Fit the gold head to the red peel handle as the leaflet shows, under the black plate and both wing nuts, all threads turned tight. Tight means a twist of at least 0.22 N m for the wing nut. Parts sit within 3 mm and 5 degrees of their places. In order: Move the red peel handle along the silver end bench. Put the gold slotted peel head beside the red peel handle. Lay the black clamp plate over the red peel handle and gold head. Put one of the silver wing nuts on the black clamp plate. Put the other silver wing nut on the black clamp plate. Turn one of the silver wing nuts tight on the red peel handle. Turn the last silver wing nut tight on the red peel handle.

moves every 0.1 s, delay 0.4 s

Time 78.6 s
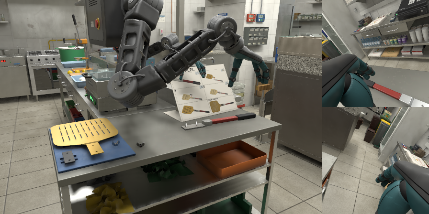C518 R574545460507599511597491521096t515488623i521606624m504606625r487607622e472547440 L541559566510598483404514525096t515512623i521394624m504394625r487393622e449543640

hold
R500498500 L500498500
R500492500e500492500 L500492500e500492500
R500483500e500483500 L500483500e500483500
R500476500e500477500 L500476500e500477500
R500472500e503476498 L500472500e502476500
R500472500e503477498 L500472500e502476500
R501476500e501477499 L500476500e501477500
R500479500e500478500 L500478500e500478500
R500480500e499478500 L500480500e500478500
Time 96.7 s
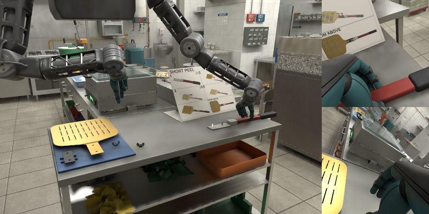C518 R455569496505599516496484599036t515521624i523572626m506572625r490540566e370529459 L616615558533594505544490411022t515472624i524435625m507434625r490457556e537519547

R499499504499500499500 Lt503480493i498512496m499510496
R498498507498499497500 Lt501493499i499504499m500504499
R495497512496498495500 Lt500501500i500499500m500499500
R493497515495497494500 L500498500t500503500i500497500m500497500
R490496520495496492500 L500490499t500504500i500495500m500495500
R488496523496496492500 L500482499t501516499i500483499m500483499r500502504
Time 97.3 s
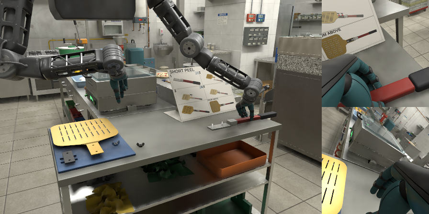C518 R455568497506599515496486599036t515521624i523572626m506572625r490540566e369529459 L616615558533594505544490411023t515473624i523435625m506434625r490457556e537519547

R485497526498495493500 L497473496502503501500t501519500i500481500m500482500r500503506
R484497527501494494500 L494468491503508501500t500514500r500502508
R482498525502494496500e484497509 L488471482506517502500t500506500i500494500e471514522
R481499524503494497500e485497510 L482478476508525502500r500500504
R480500524504495499500 L477485471509529503500
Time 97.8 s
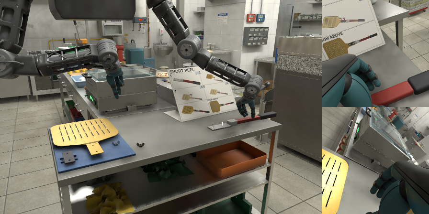C518 R450567507517598508488494599036t515521624i523572626m506572625r490540566e363528461 L616609558533594506543491410053t515487624i524419625m507419625r490459559e532522551

R480501523504495501500 L475488469509531503500
R479502522503495502500 L473491469509532503500r500500501
R478503522502495502500 L473492471509532502500
R477504521502495502500 L473494471508532501500e483498529
R477505519503495502500 L472494471507532501500e487495530
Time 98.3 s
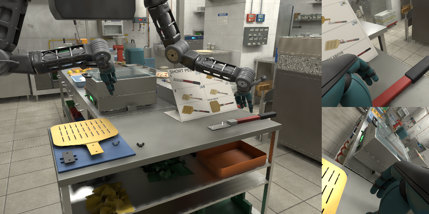C518 R441566520520597515478489597036t515521624i523572626m506572625r490540566e356527465 L607597546532595505504504400065t515493624i524413625m507413625r490460565e517528562

R476505518503496502500 L472494472506532501500e490493531
R475506517503496503500 L471494472506532501500
R475508516502497503500 L469496472506532501500
R475509514502497503500 L469495473506532500500
R474510514501497503500 L468496474505532500500e502485526
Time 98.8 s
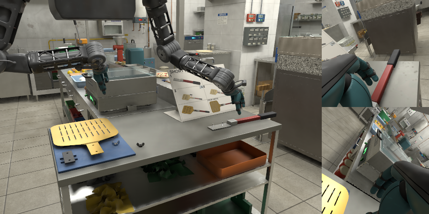C518 R429568530516597521471485594036t515521624i523572626m506572625r490540566e350525467 L594593532531595500450517415065t515493624i524413625m507413625r490460566e509527577

R475510513499497502500 L468496474505532499500e507484525
R478510511496498502500 L468496474505532499500e509484522
R480509509494499502500 L466497474505532499500e511484519
R483508507493500501500 L465497475505532499500
R485507506492500500500 L465497475505532499500
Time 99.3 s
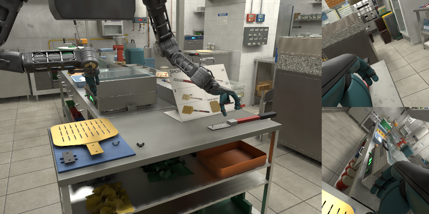C518 R416573538510597523466481592036t515521624i523572626m506572625r490540566e343522469 L578591518530595493413524456065t515493624i524413625m507413625r490460566e509520590

R487506506491500500500 L464497475504533499500
R489506505491500500500 L463498475504533499500e519485509
R490506505491500499500 L462498477503532499500e521486506
R490506504491500499500 L462498476503532499500e521487503
R491505503491500499500 L461498477503532498500e520488500
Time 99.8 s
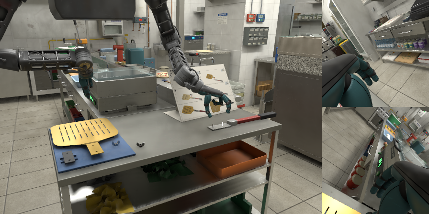C518 R408577541508599511466492594036t515521624i523572626m506572625r490540566e339520471 L561589504526596486405528512065t515493624i524413625m506413625r490460566e514513597

R492505503491500499500 L460498476502533498500
R492505503491500499500 L459498476502533498500
R492505504491500498500 L458499477502532498500
R493505503491500498500 L456499477501532498500
R493505503491500498500 L455499478500532499500
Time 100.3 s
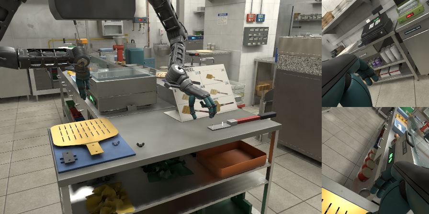C518 R403580542510599495466508594036t515521624i523572626m506572625r490540566e337519475 L541588492520596479427528563065t515493624i524413625m506413625r490460566e524507598

R493505503490501498500 L454499478500533499500e521499482
R493505503490501498500 L453500479500533498500e522501476
R494505502491500498500 L451501479500533498500
R494506502491500498500 L449501479500532498500
R493507502490500498500 L448500479500532498500
